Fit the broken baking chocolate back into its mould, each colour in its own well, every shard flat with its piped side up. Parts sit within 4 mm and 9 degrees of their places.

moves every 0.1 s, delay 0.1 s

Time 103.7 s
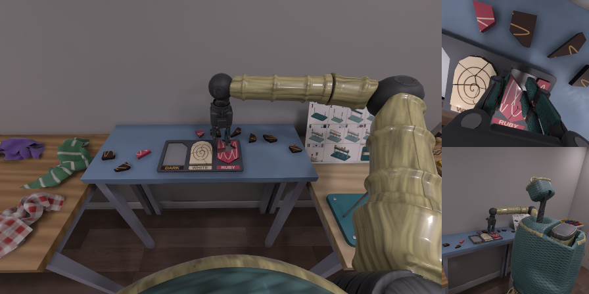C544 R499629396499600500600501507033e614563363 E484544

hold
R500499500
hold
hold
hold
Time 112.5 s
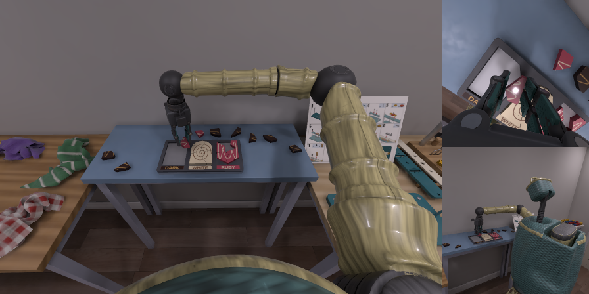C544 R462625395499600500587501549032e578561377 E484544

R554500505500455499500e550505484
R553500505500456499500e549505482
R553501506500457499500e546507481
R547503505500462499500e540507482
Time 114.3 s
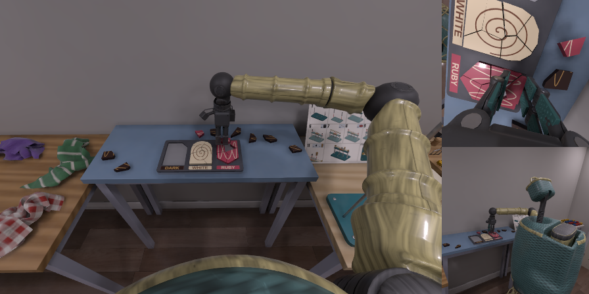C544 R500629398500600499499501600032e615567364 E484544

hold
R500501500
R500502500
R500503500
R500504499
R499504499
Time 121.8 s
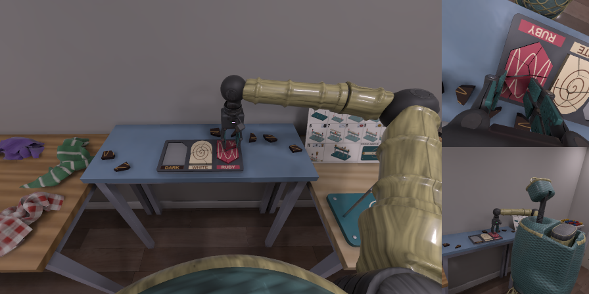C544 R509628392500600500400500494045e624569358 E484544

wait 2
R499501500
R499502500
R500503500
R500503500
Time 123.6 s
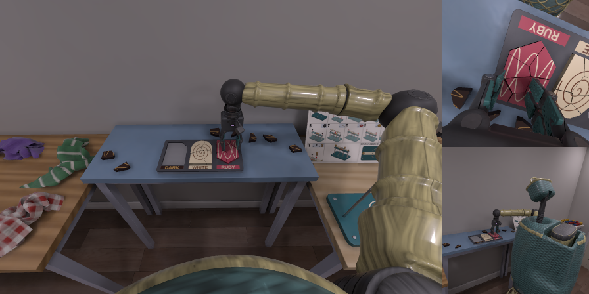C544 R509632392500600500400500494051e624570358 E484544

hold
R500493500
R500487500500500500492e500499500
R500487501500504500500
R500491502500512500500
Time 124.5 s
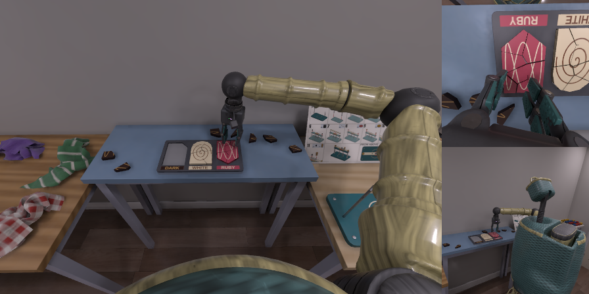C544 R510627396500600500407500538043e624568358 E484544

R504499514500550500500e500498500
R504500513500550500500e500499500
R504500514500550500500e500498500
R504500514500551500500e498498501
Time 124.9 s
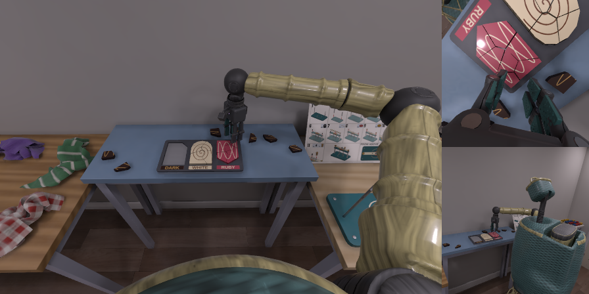C544 R512627402500600500459500591043e624568358 E484544

R504499514500550500500e498498501
R504499514500550500500e498498501
R504499514500550500500e499500501
R504500513500551500500e499501501
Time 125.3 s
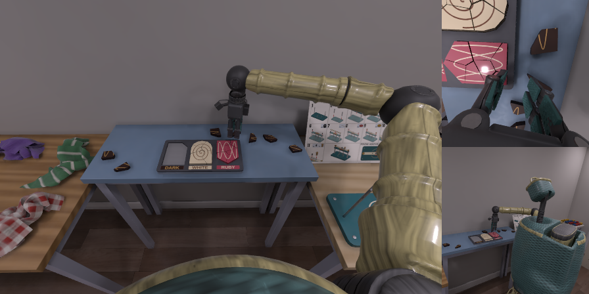C544 R514626409500600500533500594043e623567358 E484544

R504500513500551500500e498498501
R504500514500550500500e498498501
R504499514500550500500e498498501
R504499514500550500500e497499502
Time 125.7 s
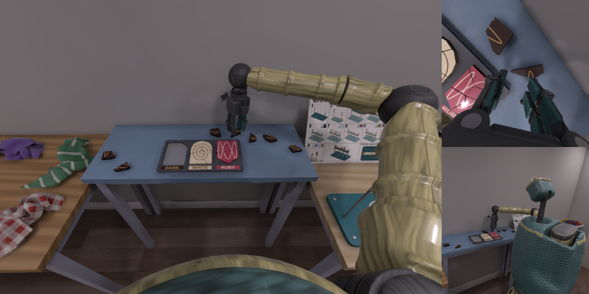C544 R516627415500600500589500546043e623567359 E484544

R504500514500550500500e497499502
R504502513500549500500e498498501
R503506511500541500500e497501502
R502508509500532500500e497501502
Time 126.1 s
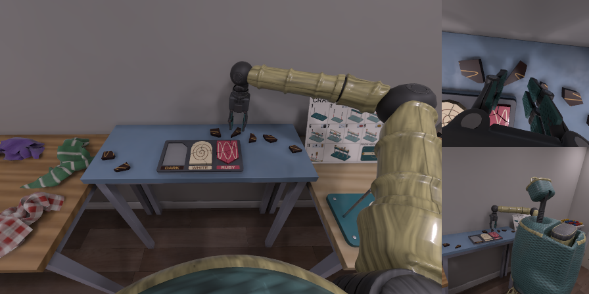C544 R518627421500600500597500474043e622566359 E484544

R501508505500519500500e499502501
R501505501501507499500
hold
R499501499500500500500
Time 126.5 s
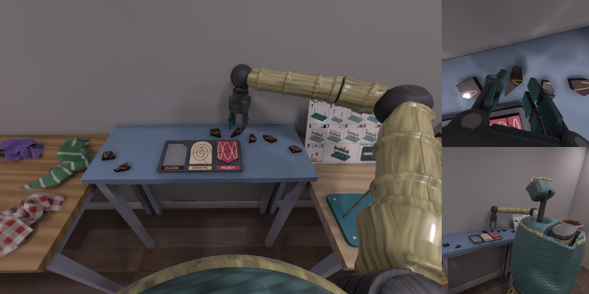C544 R519631423500600500588500452043e621567360 E484544

R499500500
hold
hold
hold
R500504499
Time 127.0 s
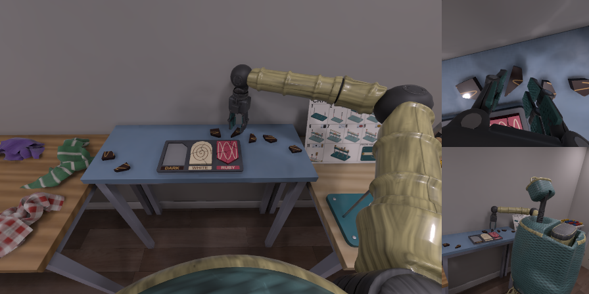C544 R519631423500600500588500452043e621567360 E484544

R500509499
R500511499
R499510500
R499507500
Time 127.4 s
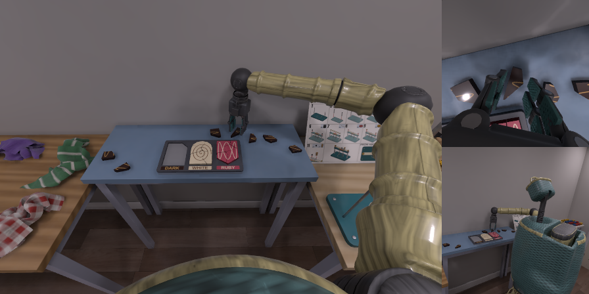C544 R519635422500600500588500452043e621568360 E484544

R499505499
R500502499
hold
R500499500500500500495
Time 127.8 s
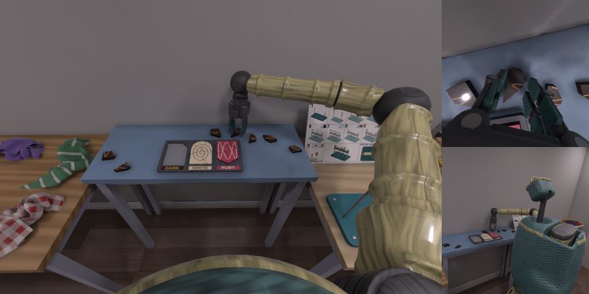C544 R519637422500600500588500452043e621569360 E484544

hold
R499500500
hold
R499500499500500500487
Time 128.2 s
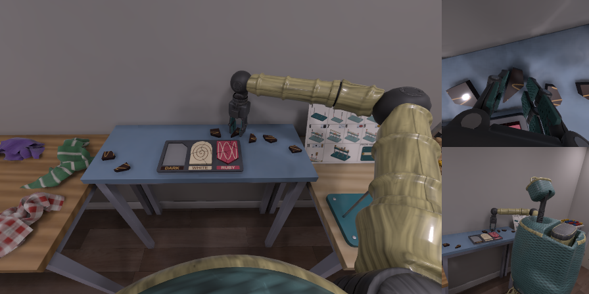C544 R519637423500600500588500452038e621569360 E484544

hold
hold
R500500500
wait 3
R500487500e501497499
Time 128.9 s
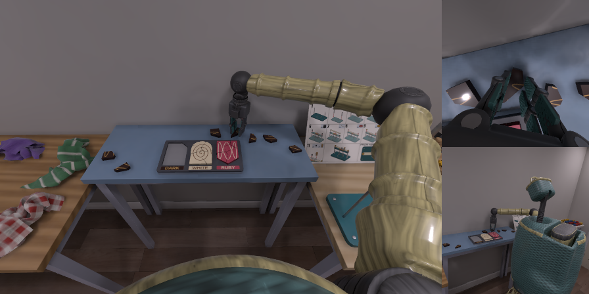C544 R519637423500600500588500452029e621569360 E484544

R499474499e501495499
R494473497500499500500
R485481494500497500500
R469490488500494499500
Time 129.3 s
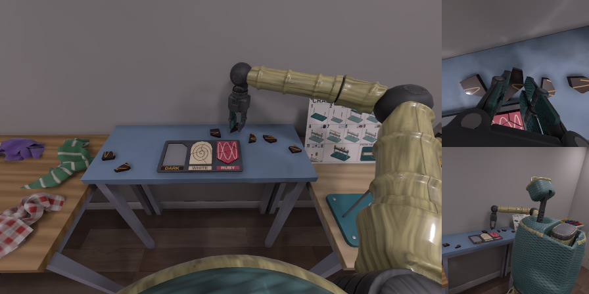C544 R517628422500600500588500453029e621567360 E484544

R454496482500491500500e472496516
R444499478500489500500e465499519
R441500477500489500500e460499520
R440499477500488500500e458497519
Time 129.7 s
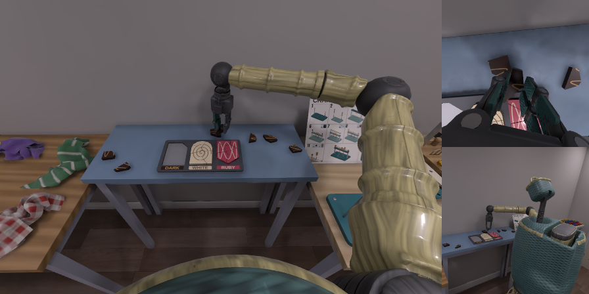C544 R497626414500600500594499466029e610565366 E484544

R441499477500488500500e455496518
R440500476500488501500e455497516
R441500477500489501500e452500515
R442501477500489500500e452500513
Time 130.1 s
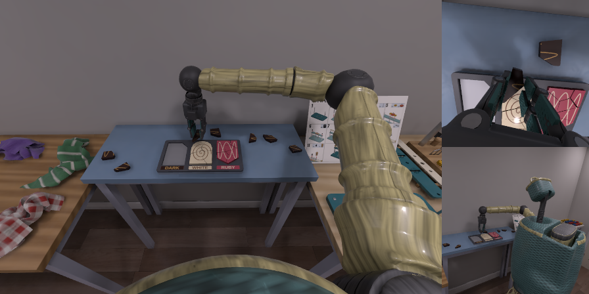C544 R474626405501600500598499481029e590563374 E484544

R443502477500488500500e451500511
R450507480500490501500e458503508
R462511485500493501500e466507506
R480510492500496501500
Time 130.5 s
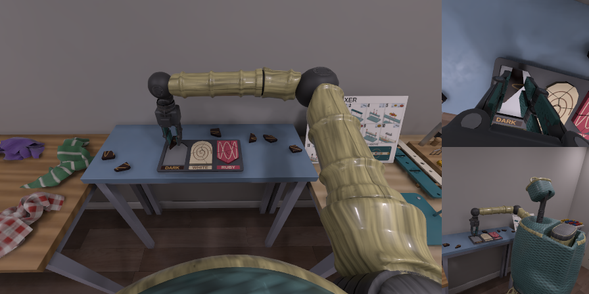C544 R448628395501600500600499498029e569563379 E484544

R493507497
hold
R501501500500500500500
hold
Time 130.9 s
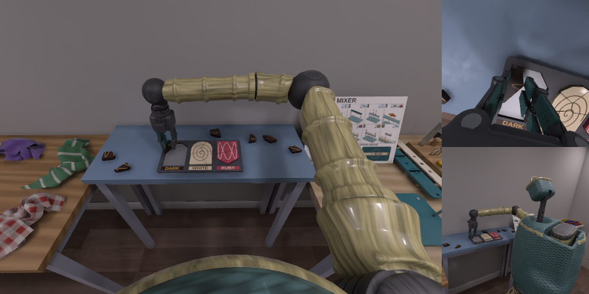C544 R444631394500600500600500501029e564566380 E484544

hold
R500499500
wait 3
R501499500
hold
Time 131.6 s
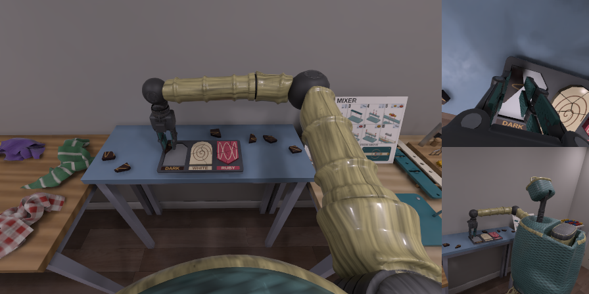C544 R445631394500600500600500501029e564566380 E484544

R500500500
hold
hold
R500501500
R500503500
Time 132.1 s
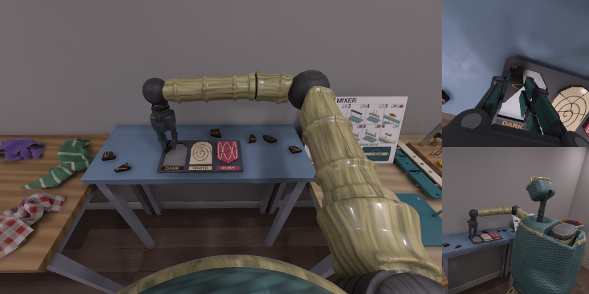C544 R445631394500600500600500501029e564566380 E484544

R500505500
R499505500
R498504501
R498503501
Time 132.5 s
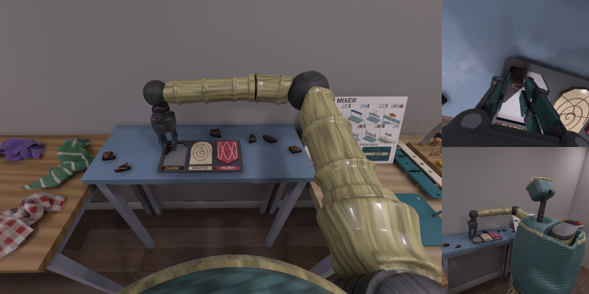C544 R445633394500600500600500501029e564566380 E484544

hold
hold
hold
R500499500500500500510
R500499500500500500506
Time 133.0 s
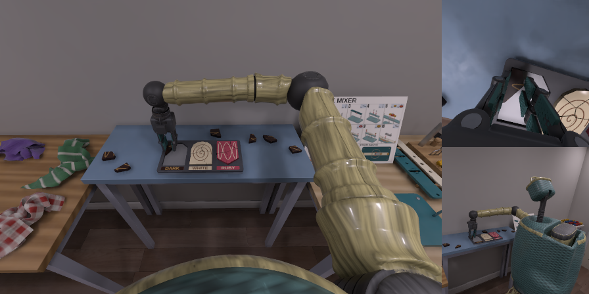C544 R444634394500600500600500501029e563567380 E484544

hold
hold
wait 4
R499501499
hold
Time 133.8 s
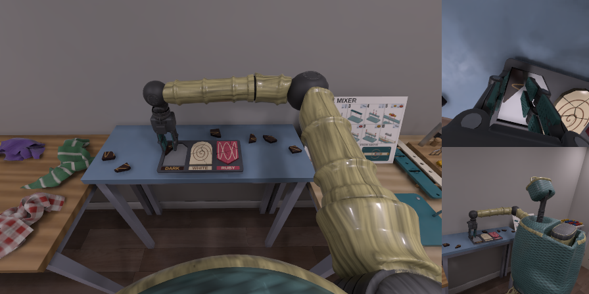C544 R444634394500600500600500501035e563566380 E484544

hold
hold
R500491500e500500500
R501484500500500500524
R505484503
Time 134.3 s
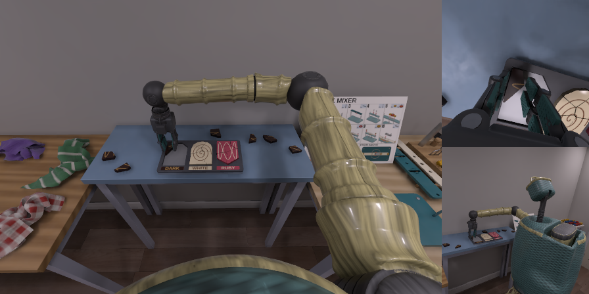C544 R444633394500600500600500501035e563567380 E484544

R510488507500499500500
R523493515500498500500e520498497
R536498523500497500500e532501495
R543500528500496500500e536504494
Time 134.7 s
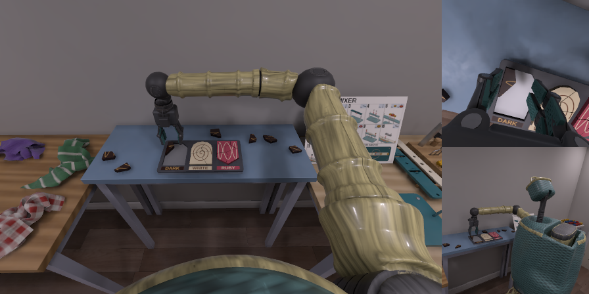C544 R450627398500600500600500502059e568564379 E484544

R545499530500496500500e536504493
R544500529500496500500e534501492
R545500529500496499500e533500491
R545501529500497499500e530502491
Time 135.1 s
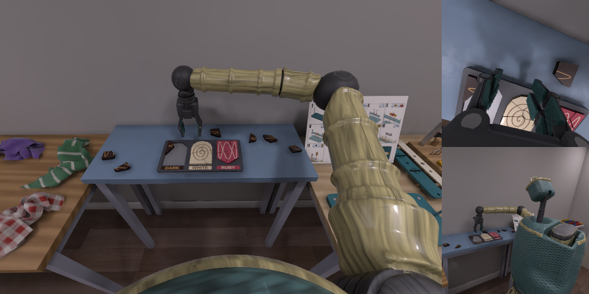C544 R469627410500600499600500508059e584565376 E484544

R544503529501497500500e529506491
R538506525501497500500e524505492
R529509519500497500500e517505494
R515508510e509505497
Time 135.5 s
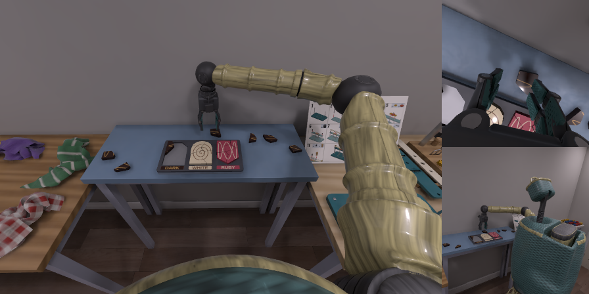C544 R487628422500600500599500513059e596566372 E484544

R505506504
hold
hold
hold
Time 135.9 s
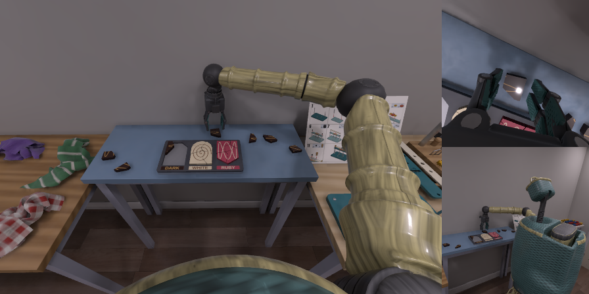C544 R492631425500600499599500515059e599568371 E484544

R499504499
R499509499
R500510500
R500509500500501500500
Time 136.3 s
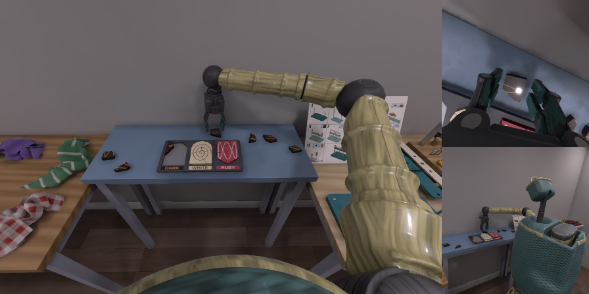C544 R492633425500600500599500515059e599569371 E484544

R500507499
R500505499
hold
hold
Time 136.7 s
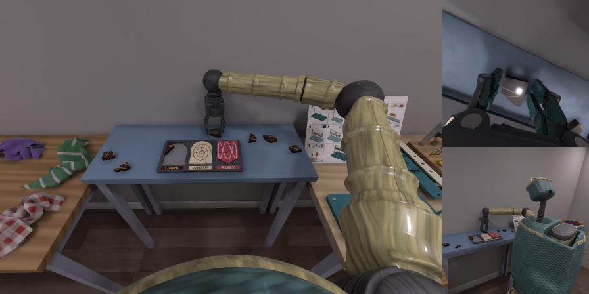C544 R492637425500600500599500514059e599570371 E484544

R499499500500500500495
R499500500
hold
hold
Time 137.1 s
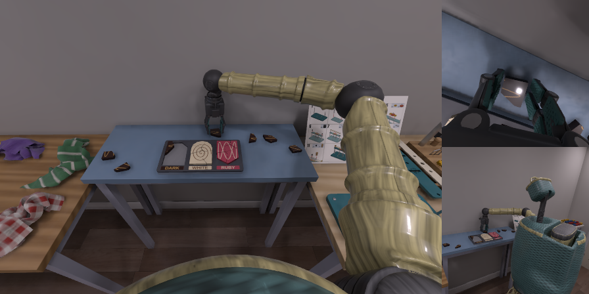C544 R492637425500600499599500514054e599570372 E484544

R500500499500500500487
hold
hold
hold
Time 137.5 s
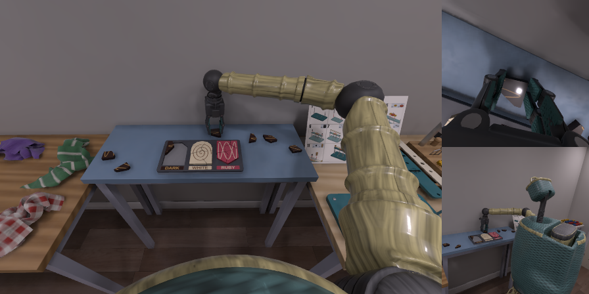C544 R492637425500600499599500514045e599570371 E484544

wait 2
R499487500e499496500
R499474500500499499500e500491499
R497473497501495499500e498490500
R493480492501488500500e499493500
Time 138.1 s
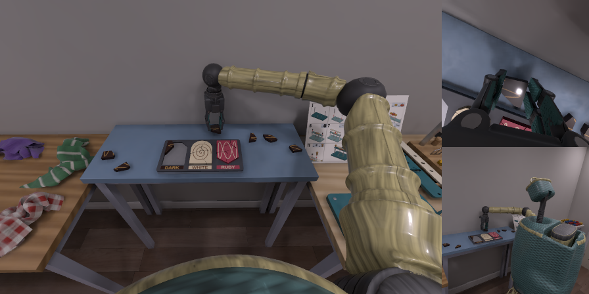C544 R492629425500600500599500515045e599567371 E484544

R486490484500475500500e494495502
R479497476499462500500e492499503
R474500470500454500500e490502504
R473499468500450500500e487502505
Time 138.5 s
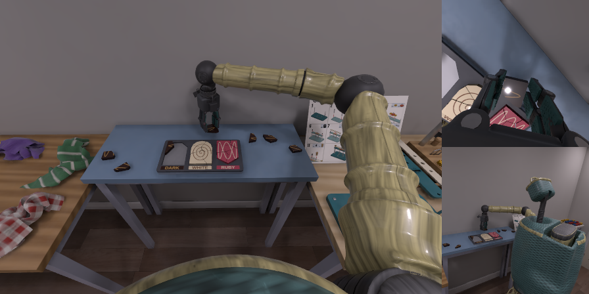C544 R485626417500600500583500556045e597566372 E484544

R473499469500449500500e486500505
R473499469500450500500e483502506
R473500468500450500500e482502506
R473500469499450500500e481502506
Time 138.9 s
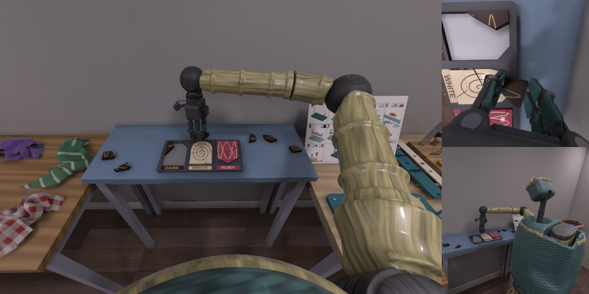C544 R473626403500600500521500598045e591567374 E484544

R473500469499449500500e479501506
R473500469500449500500e478503506
R473500468500450500500e477503506
R473500468500450500500e475502506
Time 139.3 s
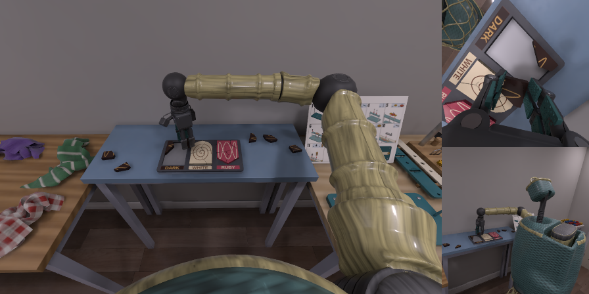C544 R461626390500600500447500585045e582567377 E484544

R474501469500450500500e475501505
R474502469500450500500e475501504
R478504474500458500500e478505504
R483506480500468500500e482505503
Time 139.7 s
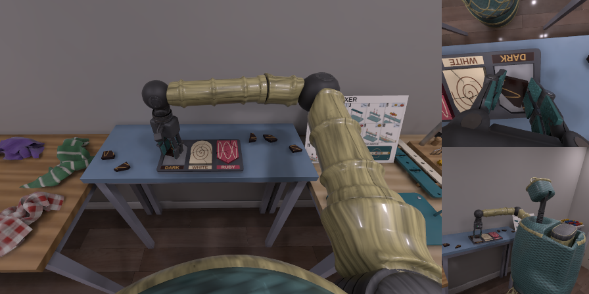C544 R450626377501600500404501527045e571567379 E484544

R490506489499482500500e491504502
R497505496499493500500
hold
R500501499
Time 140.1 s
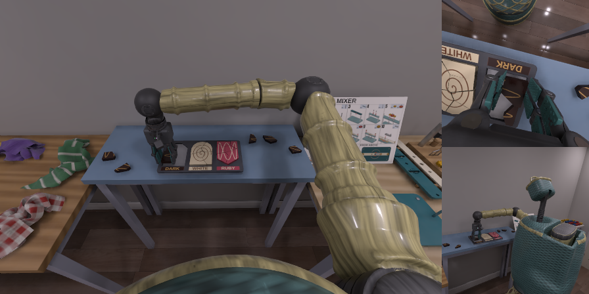C544 R446630373501600500400501504045e566570380 E484544

hold
hold
hold
R500501500500499500500
R500502500
